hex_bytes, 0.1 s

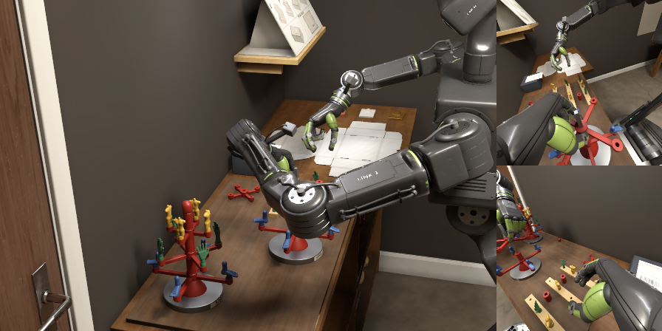R 195 762 1788, 2 79 -62, -100 1 -2, 34, tips 15 22 124, 23 72 125, 7 72 125, -10 40 66, -21 40 59. L 96 735 1470, 41 90 -11, -26 0 -97, 11, tips 15 -29 124, 16 -64 125, 7 -45 62, -10 -42 56, -22 -42 51. Base. Camera 926, -1 42 91, 100 3 0

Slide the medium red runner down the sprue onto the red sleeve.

800800800800800800A4C8008008008008008008008008008008008008008008007A98038BF800800800FFF800800800800800800800800800800800800800800800800800800
